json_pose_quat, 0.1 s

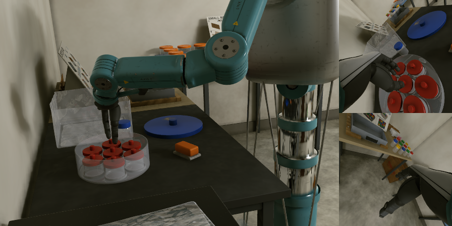R 357 -466 942, 0 0 -100, 100 0 0, 96, tips 15 -12 123, 21 106 124, 4 106 125. L 354 506 891, 0 0 -100, -80 60 0, 30, tips 15 -23 125, 24 -69 126, 6 -68 125. Base. Camera -342 1220 1262, 55 -78 -31, -83 -56 -6
{"right": {"position": [0.357, -0.466, 0.942], "rotation": [0.000, 0.707, 0.707, -0.001], "gripper": 0.096, "thumb": [0.015, -0.012, 0.123], "index": [0.021, 0.106, 0.124], "middle": [0.004, 0.106, 0.125]}, "left": {"position": [0.354, 0.506, 0.891], "rotation": [0.001, 0.448, -0.894, -0.002], "gripper": 0.030, "thumb": [0.015, -0.023, 0.125], "index": [0.024, -0.069, 0.126], "middle": [0.006, -0.068, 0.125]}, "base": [0.000, 0.000, 0.000]}

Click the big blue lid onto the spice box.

{"right": {"position": [0.356, -0.466, 0.942]}, "left": {"position": [0.357, 0.464, 0.910], "rotation": [0.001, 0.483, -0.876, -0.002], "gripper": 0.045, "thumb": [0.015, -0.017, 0.124], "index": [0.023, -0.077, 0.126], "middle": [0.006, -0.077, 0.126]}}
